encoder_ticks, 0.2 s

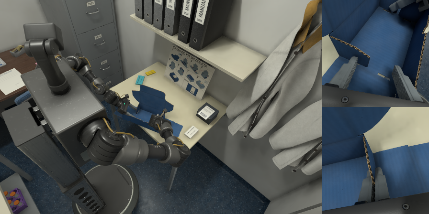R joints 49 22 -89 90 -22 -51 90, 551 -50 25, 56 26 -79, 42 -91 0, 2. L joints 47 46 -106 111 8 -31 -123, 433 131 41, 49 -56 -67, -75 -66 0, 66. Torso joints 853. Base. Camera -15 -596 1138, 45 45 -77, 75 -65 5
2605,2301,1034,3075,1799,1473,3075,2,2578,2566,842,3313,2142,1696,650,66,853,0,0,2048

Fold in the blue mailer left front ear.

2604,2298,1031,3068,1804,1470,3074,0,2594,2520,856,3282,2109,1684,683,66,853,0,0,2048
